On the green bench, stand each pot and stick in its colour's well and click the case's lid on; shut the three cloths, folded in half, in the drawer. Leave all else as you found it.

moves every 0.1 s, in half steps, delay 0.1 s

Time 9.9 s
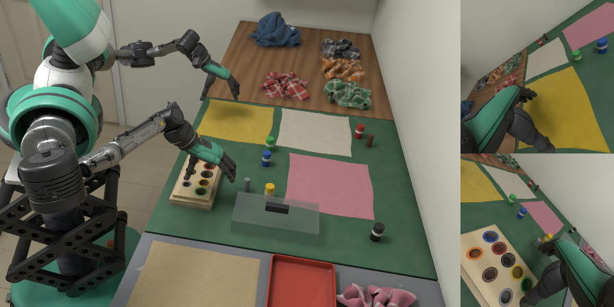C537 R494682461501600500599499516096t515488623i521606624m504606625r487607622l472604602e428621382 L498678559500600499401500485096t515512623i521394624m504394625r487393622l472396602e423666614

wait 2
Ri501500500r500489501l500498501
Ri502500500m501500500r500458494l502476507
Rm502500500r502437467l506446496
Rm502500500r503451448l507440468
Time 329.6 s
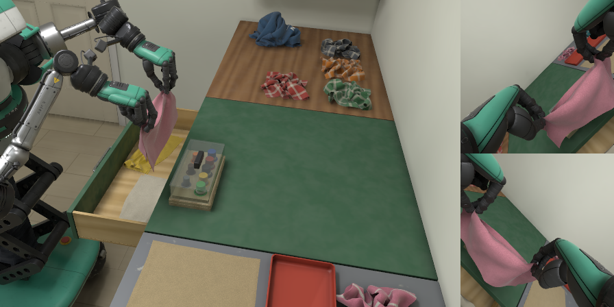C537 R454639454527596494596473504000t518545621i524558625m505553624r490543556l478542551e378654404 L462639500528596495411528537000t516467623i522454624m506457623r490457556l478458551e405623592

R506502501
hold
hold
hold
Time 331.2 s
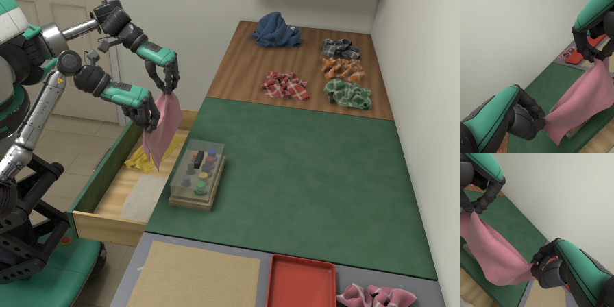C537 R455639454527596494596473504000t518545621i524558625m505553624r490543556l478542551e378654404 L463640500527596494411527537000t516467623i522454624m506457623r490457556l478458551e405623592

hold
hold
hold
hold
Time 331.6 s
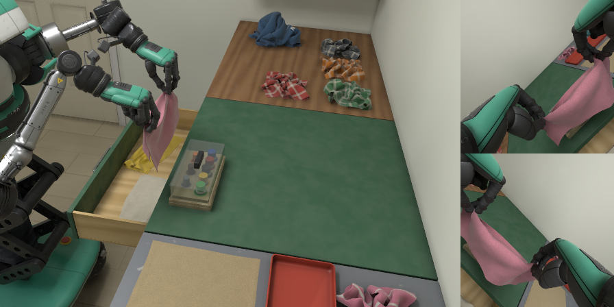C537 R455640454527596494596474504000t518545621i524558625m505553624r490543556l478542551e378654404 L463640500527596494411527537000t516467623i522454624m506457623r490457556l478458551e405623592

hold
hold
hold
R494502501 L494502501500500502500
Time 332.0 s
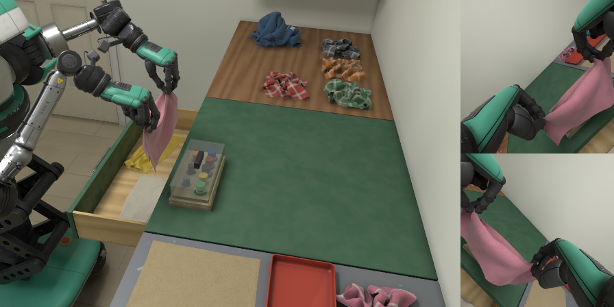C537 R455640454527596494596474504000t518545621i524558625m505553624r490543556l478542551e378654404 L463640500527596494411527537000t516467623i522454624m506457623r490457556l478458551e405623592

R489508505500500502500 L489508505
R479514509501500506500 L479516509501500506500
R470522513502500510500 L472522512502500510500
R460528515503500512500 L465528516503500512500
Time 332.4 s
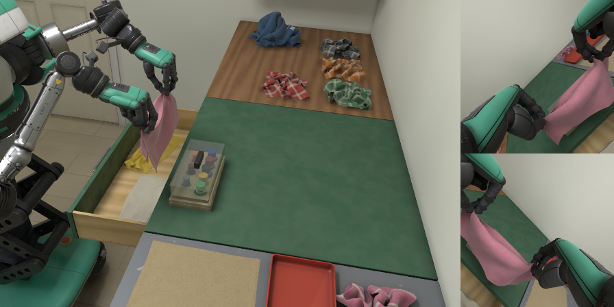C537 R452642455524597495597476504000t518545621i524558625m505553624r490543556l478542551e377655403 L460642501524597495410524537000t516467623i522454624m506457623r490457556l478458551e404624594

R457532518503500512500 L459532517503500512500
R455532518503500512500 L457534518503500514500
R455534518503500514500 L457534518503500514500
R456534516503500514500e490506492 L459536517503500514500
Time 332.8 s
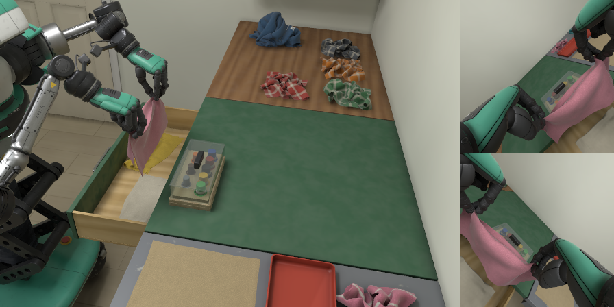C537 R443649459516599497599484504000t518545621i524558625m505553624r490543556l478542551e376659403 L452649505516599497409516537000t516467623i522454624m506457623r490457556l478458551e403626598

R458538515503502514500e486496483 L461540517503502514500
R460540515503502514500e484492481 L466542514503502514500e491508516
R464542514503500514500e481490480 L468544511503500514500
R470542511503500512500e482496483 L474540510503500512500
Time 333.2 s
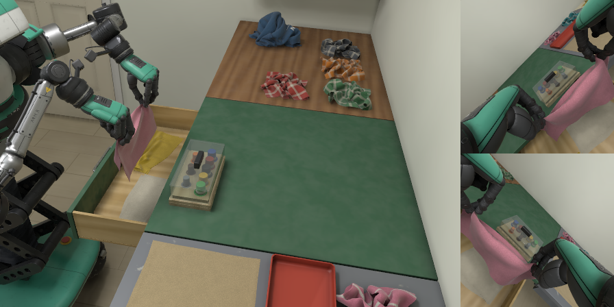C537 R435656462508600499600492502000t518545621i524558625m505553624r490543556l478542551e373658400 L444657508507600498408508538000t516467623i522454624m506457623r490457556l478458551e401628601

R473542508502500510500 L477542509502500510500
R479542507502500510500 L483540506502500508500
R483542506502498508500 L485542505502500508500
R485542505502500508500 L486544503502500508500
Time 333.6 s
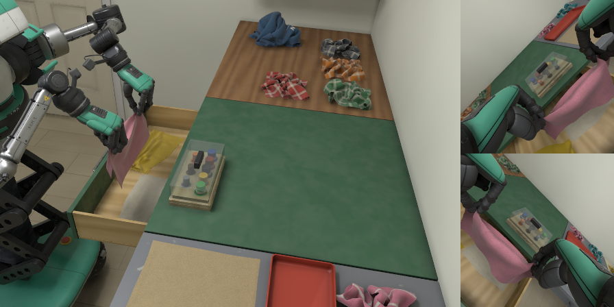C537 R429666464500600500600500503000t518545621i524558625m505553624r490543556l478542551e369660397 L439667510500600500408500538000t516467623i522454624m506457623r490457556l478458551e400631604

R486542503502500508500 L488544503502500508500
R488544503500500508500 L490544502502500508500
R490544502499500506500 L492542502501500506500
R490544502501500506500 L492544502501500506500
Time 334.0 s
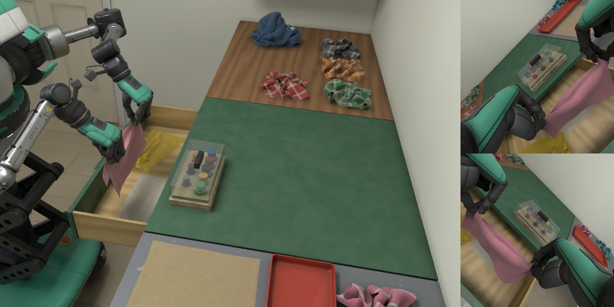C537 R426674465495600501600505503000t518545621i524558625m505553624r490543556l478542551e367663396 L437675511495600501408495538000t516467623i522454624m506457623r490457556l478458551e400634604

R490544502502500508500 L490544502501500506500e499510504
R490544502502500508500 L490544502501500506500
R490544502501500506500 L492542502501500506500
R490546502501500506500 L492544502502500508500
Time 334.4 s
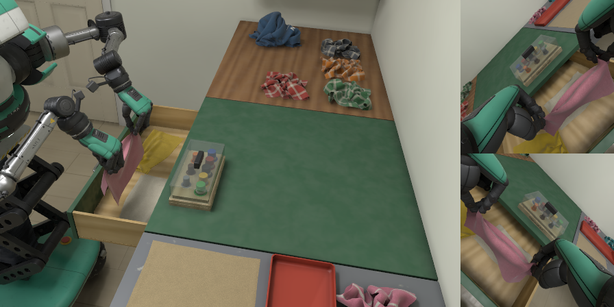C537 R424685465490599502599510503000t518545621i524558625m505553624r490543556l478542551e364668396 L434685511490599502408490538000t516467623i522454624m506457623r490457556l478458551e400638605

R490544502501500506500 L490544502502500508500
R490544500502500508500 L490544502501500506500
R490544500501500506500 L490544500501500506500
R490540502501500506500 L492540502501500506500
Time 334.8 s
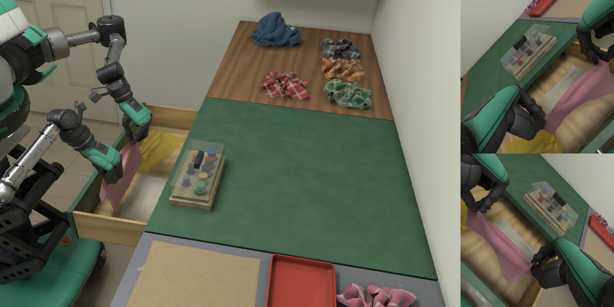C537 R422694466485599503599515503000t518545621i524558625m505553624r490543556l478542551e361671395 L432695512485599503409485538000t516467623i522454624m506457623r490457556l478458551e401642604

R490534502501500506500e491504496 L494534501
R494524501 L496522501501500504500
R498514500 L496514501
R498506500
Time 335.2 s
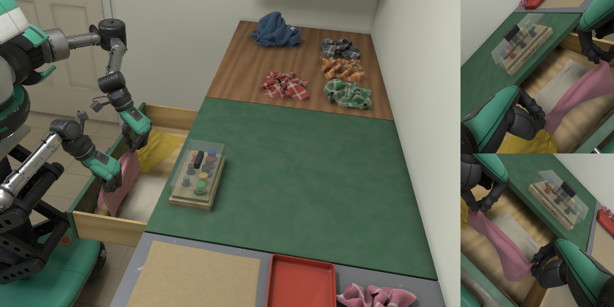C537 R420700466482598503598518503000t518545621i524558625m505553624r490543556l478542551e359672394 L431701512482598504409482538000t516467623i522454624m506457623r490457556l478458551e401643604

hold
hold
hold
hold
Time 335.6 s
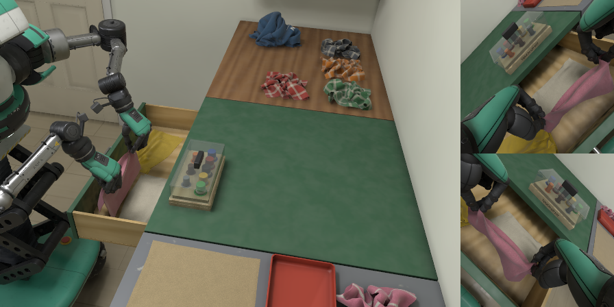C537 R420701466482598503598518503000t518545621i524558625m505553624r490543556l478542551e359672394 L431702512481598504409481538000t516467623i522454624m506457623r490457556l478458551e401644604

hold
hold
R500502500 L500502500
R500504500 L500504500
R502508500 L502508500e502496498
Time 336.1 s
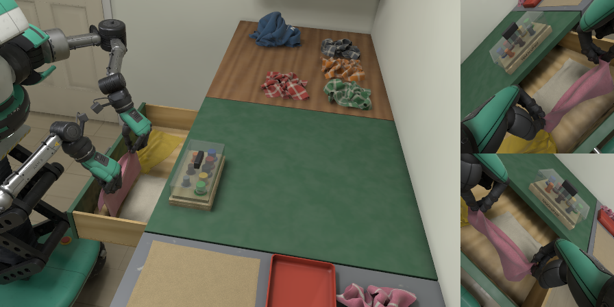C537 R420702466482598503598518503000t518545621i524558625m505553624r490543556l478542551e359672394 L431702512481598504409481538000t516467623i522454624m506457623r490457556l478458551e401644604

R502510500 L504510499500500498500
R504514499 L506512499
R504516499500500498500 L506516499500500498500
R508516498 L508516498500500498500
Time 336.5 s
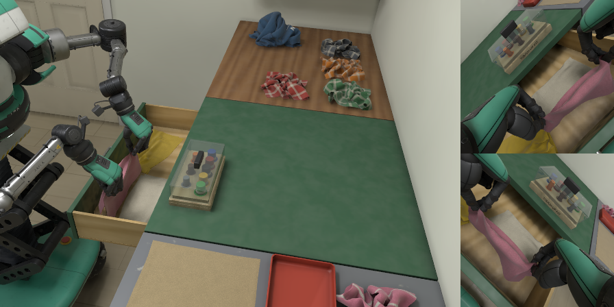C537 R421704466482598503598518503000t518545621i524558625m505553624r490543556l478542551e358673394 L432704512482598504409482538000t516467623i522454624m506457623r490457556l478458551e401644604

R510514498499500496500 L510514498499500496500
R512512499 L512512497
R512512499499500496500 L514510497499500496500
R514510497 L516508497
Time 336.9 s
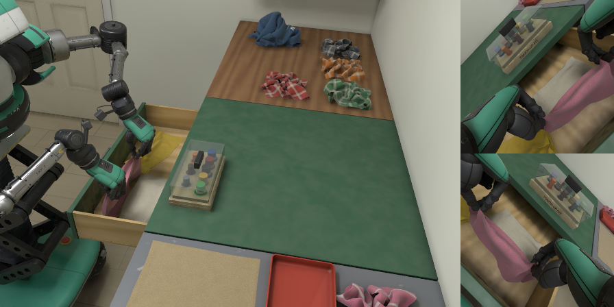C537 R424707465484599503599515503000t518545621i524558625m505553624r490543556l478542551e358674395 L435708511485599503409485538000t516467623i522454624m506457623r490457556l478458551e402646603

R514510497499500496500 L516508497499500496500
R516508497 L514510497
R514510499499500496500 L514510499499500496500
R514510499501500494500 L516510499499500494500
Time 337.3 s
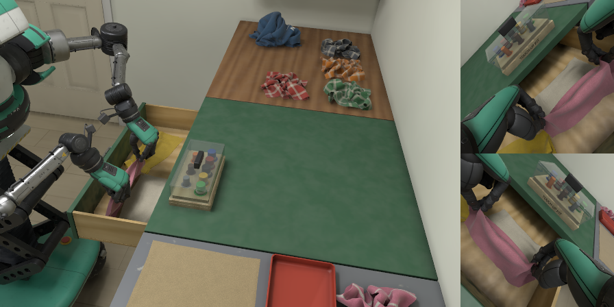C537 R427710465487599502599513503000t518545621i524558625m505553624r490543556l478542551e358675395 L438710510487599503408487538000t516467623i522454624m506457623r490457556l478458551e402647602

R516510497501500494500 L514512497499500494500
R516510497499500494500 L514512497499500494500
R516510497499500494500 L516512497499500494500
R516512499498500492500 L516512499499500494500
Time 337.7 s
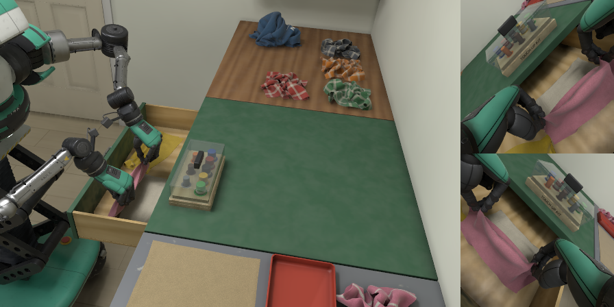C537 R430712464490600502599510503000t518545621i524558625m505553624r490543556l478542551e358676396 L441712510491600502408490538000t516467623i522454624m506457623r490457556l478458551e403648601

R514512497498502492500 L514512497498500492500
R514512497498502492500 L514512497498500492500
R516512497498500492500 L514512497498500492500
R514512497499500494500 L514512499498500492500
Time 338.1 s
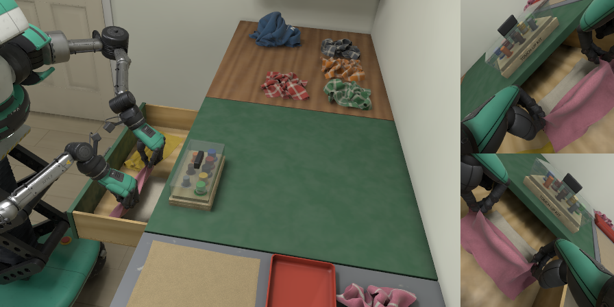C537 R433714464495600501600504502000t518545621i524558625m505553624r490543556l478542551e357677396 L444715509495600501408495538000t516467623i522454624m506457623r490457556l478458551e403649601

R514512497500500492500 L514512499498500492500
R512512497500500492500 L512512497499500494500
R510510498499500494500 L510510498499500494500e503500495
R508506498499500496500 L508506498
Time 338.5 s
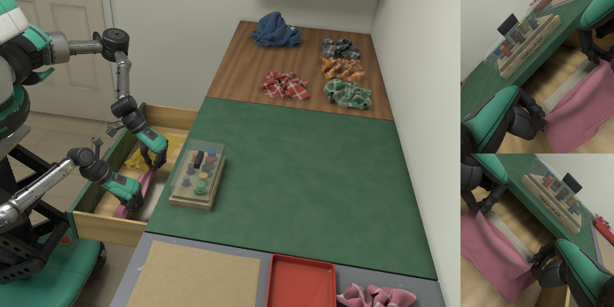C537 R437717463501600500600499503000t518545621i524558625m505553624r490543556l478542551e357678396 L447718509500600500408500538000t516467623i522454624m506457623r490457556l478458551e403651600

R506504501 L506502499499500496500
L502500500
hold
hold
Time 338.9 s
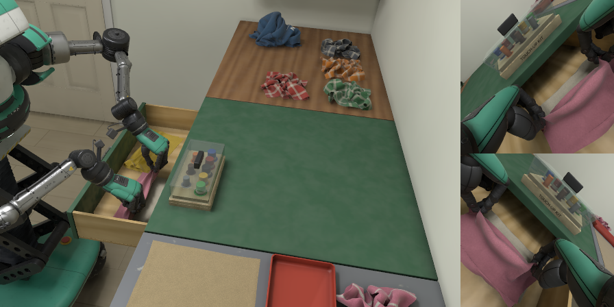C537 R437718463502600500600498503000t518545621i524558625m505553624r490543556l478542551e357679397 L448718509502600500408502538000t516467623i522454624m506457623r490457556l478458551e403651600

hold
R500500500500500498500 L500502500
R502502500 L502502500
R504504499500500498500 L504504499500500498500
R506506499499500496500 L506506499499500494500
R508510498499500494500 L508510498499500494500
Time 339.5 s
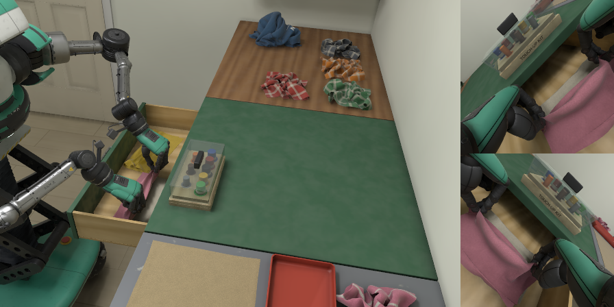C537 R438718463503600500600497503000t518545621i524558625m505553624r490543556l478542551e356679397 L449719508503600500408503538000t516467623i522454624m506457623r490457556l478458551e403651600

R510510498499500494500 L508512498499500494500
R509512496499500494500 L508514500499500494500
R510512498498500492500 L508512500498500492500
R510512498498500492500 L510512498498500492500
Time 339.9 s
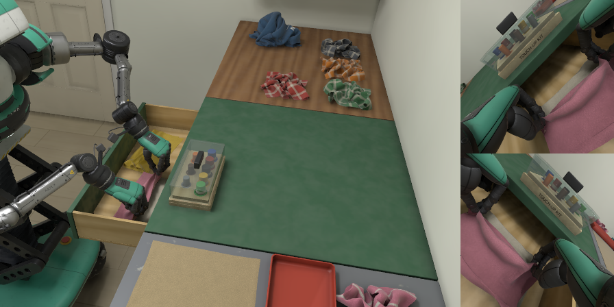C537 R440721462507600499600493503000t518545621i524558625m505553624r490543556l478542551e356680397 L451721508507600499408507538000t516467623i522454624m506457623r490457556l478458551e403653599

R508510498498500492500 L508512498498500492500
R508510498499500494500 L506512501500498492500
R508512498499500494500 L506510501498498492500
R508512500500500492500 L506512499499500494500
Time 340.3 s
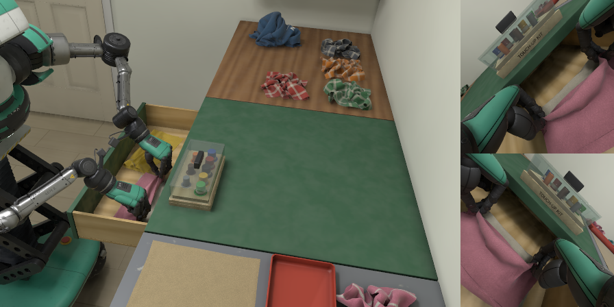C537 R442723462512599498599488503000t518545621i524558625m505553624r490543556l478542551e355681397 L453724508513599498408512538000t516467623i522454624m506457623r490457556l478458551e403655599

R506512499500500492500 L506512499499500494500
R506508499498500492500 L506510499499500494500
R506506499499500494500 L504508499499500494500
R504506499499500496500 L502506500499500496500
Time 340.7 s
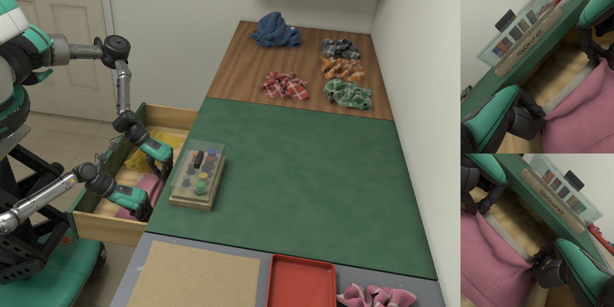C537 R444726462518598497598482503000t518545621i524558625m505553624r490543556l478542551e354683398 L454727508517598497409517538000t516467623i522454624m506457623r490457556l478458551e403658598

R502504500 L502504500
L502502500500500498500
hold
hold
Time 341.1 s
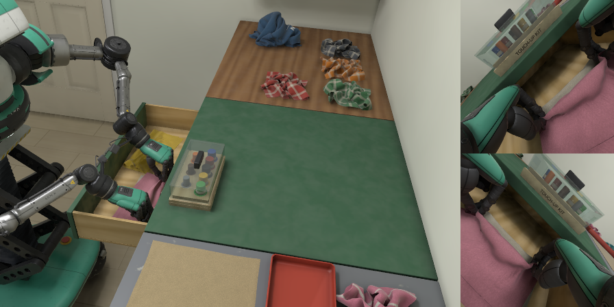C537 R445726461519598497598481503000t518545621i524558625m505553624r490543556l478542551e354683398 L455727507519598496409519537000t516467623i522454624m506457623r490457556l478458551e403658598

hold
R500500500t500515493i498487495m500491495r500500501 Lt502479492i498511495m499506495r500501501
Rt499503499i499495498m500499498r500499502l501498502 Lt500489496i501499499m500495499r500502503l501502502
Rt497489502i500504499m501509500r500498506l501498506 Lt500501500i504487501m501482502r500501505l501502506
Rt497484503i500507500m501511501r500498508l501498507 Lt499506501i504484501m501479503r500501506l500501505
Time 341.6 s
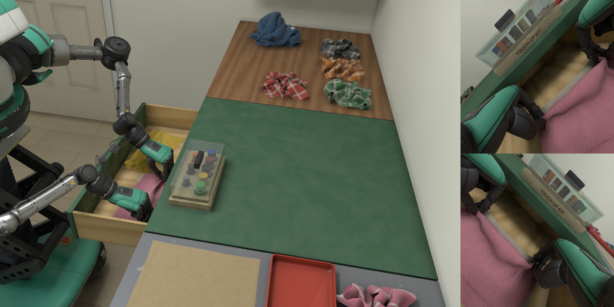C537 R445726461519598497598481503000t517543622i524558625m506556624r490541559l479540554e354683398 L455727507519598496409519537000t516464622i522449625m506450623r490458559l479460554e403658598

Rt497483503i500508501m501511502l500499505 Lt499509502i502484500m500483502l500501503
Rt499491502i500504501m500505501r500500504 Lt499505501i501492500m500493500l500500502
Rt500497500m500501500l500500501 Lm500498500r500500502
Lr500500502l500500502
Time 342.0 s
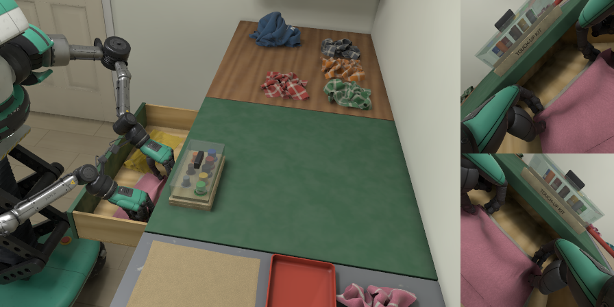C537 R445726461519598497598481503023t515528625i524565626m506566625r490540566l479539559e354683398 L455727507519598496409519537023t515472624i524434625m506434625r490459563l478461557e403658598

Rt500501500 Lr500500502
R500498500500500498500 L500498500
R502498500499500496500e502494498 L500498500500500498500r500501501l501500501
R502498500499500496500 L502498500499500496500r500501501
R504498499499500494500 L502500500499500494500
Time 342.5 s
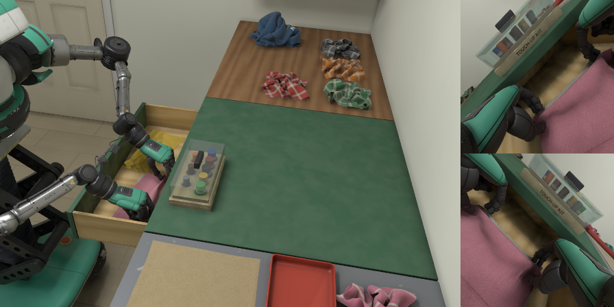C537 R445726461521598496598479503021t515528625i524565626m507565625r490540566l479539559e354682398 L455727507520598496409520537023t515472624i524434625m507434625r490460566l479461559e403658598

R504500499498500492500 L502500500498500492500
R504498499498500492500 L502498500498500492500
R504498499498500492500 L502498500500500492500
R504498499500500492500 L504498499500500492500
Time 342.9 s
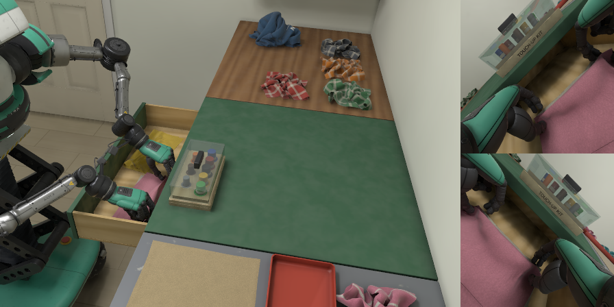C537 R446726461526596495597474504021t515529625i524565626m507565625r490540566l479539559e353683398 L456727507526597496411525537023t515472624i524434625m507434625r490460566l479461560e402660599

R506498499500500492500 L502498500498500492500
R506498499498500492500 L502498500498500492500
R504498501498500492500 L502498500498500492500
R504498501498500492500 L502498500498500492500
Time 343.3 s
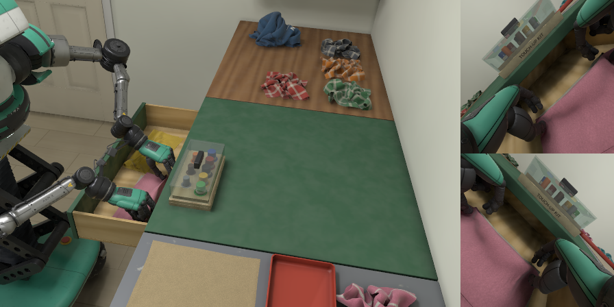C537 R447726461531595494595469504021t515529625i524565626m507565625r490540566l479539559e352683398 L457727507530595495412530537023t515472624i524434625m507434625r490460566l479461560e402661599

R504498499498500492500 L502498500498500492500
R505498497498500492500 L504498499498500492500e502498500
R506498499498500492500 L504500499498500492500
R506498499498500492500 L504498499500500492500
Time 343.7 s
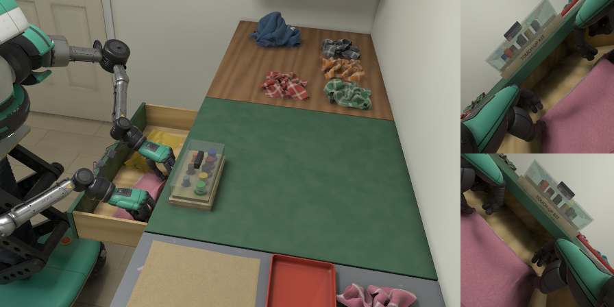C537 R449725461536593493593464504021t515529625i524565626m507565625r490540566l479539559e351684398 L457726507536593493414535537023t515472624i524434625m507434625r490460566l479461560e402661599

R504500499498500492500 L500500500499500494500
R504500499498500492500 L502498500498500492500
R504500499499500494500 L502498500498500492500
R506498499501500494500 L502498500498500492500
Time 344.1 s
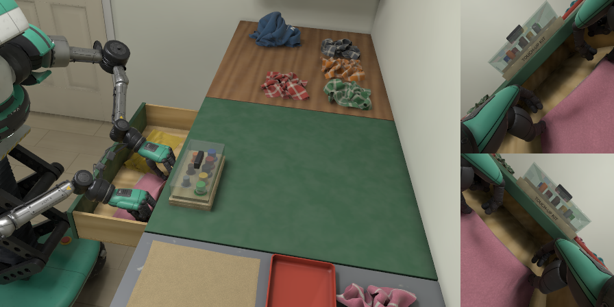C537 R450725460541591492591459505021t515529625i524565626m507565625r490540566l479539559e351686398 L458726507541591493416541536023t515472624i524434625m507434625r490460566l479461560e401663599

R506498499501500494500 L502500500499500494500
R504498499499502494500 L502500500499500494500
hold
R500500500500500498500
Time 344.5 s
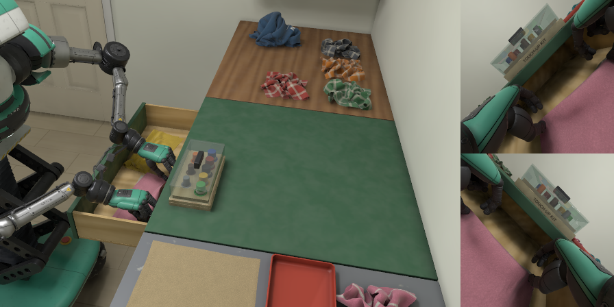C537 R451725460545589492590456504021t515529625i524565626m507565625r490540566l479539559e350686399 L459726507545589492418544536023t515472624i524434625m507434625r490460566l479461560e401664599

hold
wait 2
R498498500 L498498500
R496496501 L496496501
R492494502500500502500 L494494501
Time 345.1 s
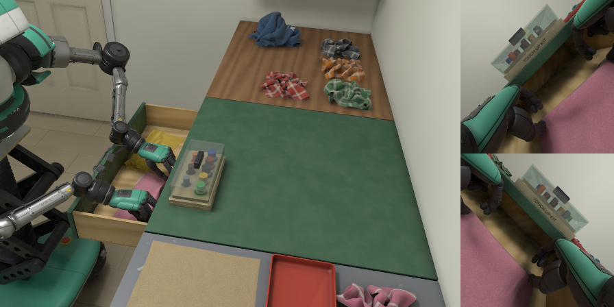C537 R451725460545589492589455505021t515529625i524565626m507565625r490540566l479539559e350686399 L459726507545589492418544536023t515472624i524434625m507434625r490460566l479461560e401664599

R490492502 L490492502500500502500
R488490503501500504500 L488492503501500504500
R486488503 L486490503501500504500
R486486503501500506500 L486484503501500506500
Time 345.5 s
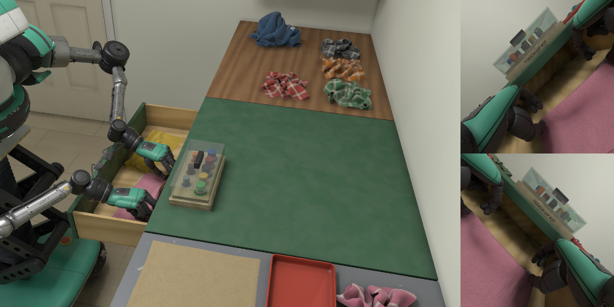C537 R449724461544590492590457504021t515529625i524565626m507565625r490540566l479539559e350686398 L457725507543590492417543536023t515472624i524434625m507434625r490460566l479461560e400663600

R484482503502500508500 L484480503502500508500
R482474504501500512500 L482472502503500512500
R482468504501500514500e512478489 L482468502503500516500
R482464504503500516500 L484464501503500516500
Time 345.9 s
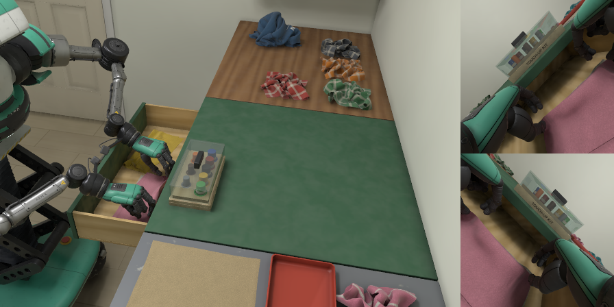C537 R446720461538592493592462504021t515529625i524565626m507565625r490540566l479539559e350684397 L453721508538592493415538537023t515472624i524434625m507434625r490460566l479461560e400660602

R482464502503500516500 L484464501503500516500
R482464502502500518500 L484464503504500518500e503468505
R482462504502500518500 L484462503502500518500e503466505
R484458503503500516500 L486458503501500516500
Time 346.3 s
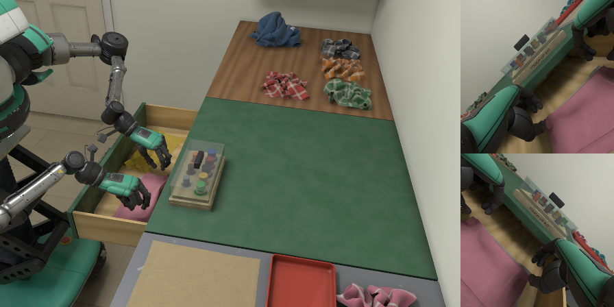C537 R442713462528596495596472503021t515529625i524565626m507565625r490540566l479539559e352680395 L450714508527596495411527537023t515472624i524434625m507434625r490460566l479461560e400655603

R486454503503500516500 L486452503503500516500
R488450501503500516500 L488448501503500516500
R488448503503500516500 L490448500503500516500
R488448503502500518500 L490448502504500518500
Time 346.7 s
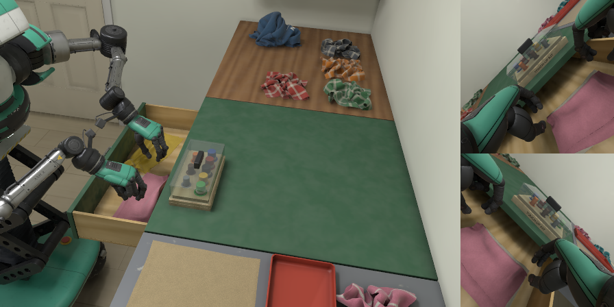C537 R438704463517599497599483503021t515529625i524565626m507565625r490540566l479539559e356676395 L447704509516599497409516538023t515472624i524434625m507434625r490460566l479461560e401649604

R490448502502498518500 L488450503504500518500
R490452502503498514500e523476503 L490454502501500514500e502470498
R492460502503500512500 L492460500501500512500
R494472499502500510500 L494470501502500510500
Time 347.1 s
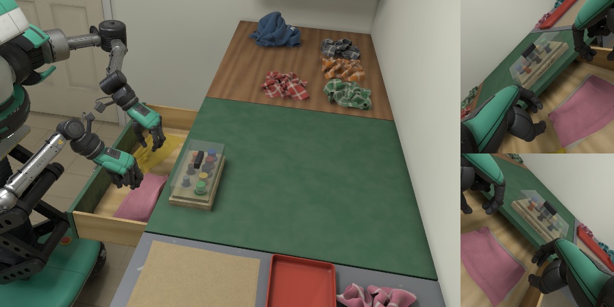C537 R435693463505600499600495503021t515529625i524565626m507565625r490540566l479539559e361672396 L444694509505600499408505538023t515472624i524434625m507434625r490460566l479461560e401643604

R496482501 L496482501
L498492500
hold
hold
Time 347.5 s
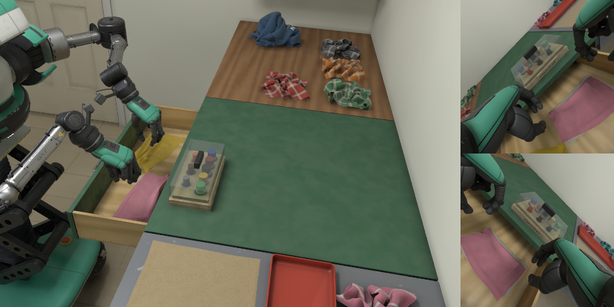C537 R434689463501600500600499503021t515529625i524565626m507565625r490540566l479539559e363670396 L443690510501600500407501538023t515472624i524434625m507434625r490460566l479461560e401641603

R500500502498498500500t500497500i500502500m500502500
R503504503498494500500t500492500i500508500m500508500 L500498502
R504510509498488498500t500487500i500513500m500513500 L499498506
R505514513497480497500t500484500i500516500m500516500 L500498510
R508518517497476495500t500483500i500517500m500517500 L501498514500500498500
